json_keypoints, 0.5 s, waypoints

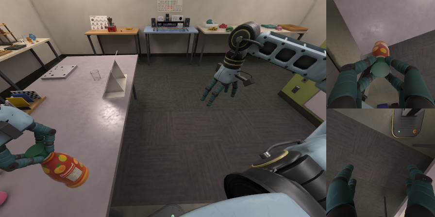R 374 -414 1115, 0 0 -100, 0 100 0, 112, tips 19 -66 131, 19 66 131, -19 66 131, -19 -66 131. L 376 187 1147, -1 0 -100, 74 -67 -1, 16, tips 18 16 130, 19 -16 130, -19 -13 129, -19 12 130. Base. Camera 127 -35 1425, 64 -31 -71, -43 -90 0
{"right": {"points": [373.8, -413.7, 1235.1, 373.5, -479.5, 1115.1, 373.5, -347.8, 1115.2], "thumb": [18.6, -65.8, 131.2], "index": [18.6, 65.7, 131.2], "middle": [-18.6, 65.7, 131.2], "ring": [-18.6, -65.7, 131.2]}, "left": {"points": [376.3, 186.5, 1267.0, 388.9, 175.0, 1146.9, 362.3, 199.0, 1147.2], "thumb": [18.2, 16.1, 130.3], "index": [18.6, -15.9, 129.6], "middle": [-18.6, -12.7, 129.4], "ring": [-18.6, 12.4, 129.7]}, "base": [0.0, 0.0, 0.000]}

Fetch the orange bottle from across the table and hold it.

{"right": {"points": [373.9, -413.9, 1235.0, 373.7, -479.7, 1114.9, 373.6, -348.0, 1115.0]}, "left": {"points": [375.3, 186.4, 1269.1, 383.3, 179.5, 1149.1, 368.1, 193.2, 1149.1], "thumb": [16.1, -8.3, 118.2], "index": [22.6, 20.9, 102.8], "middle": [-14.6, 15.5, 113.3], "ring": [-14.6, -15.7, 113.7]}, "base": [-11.2, 4.6, -0.009]}
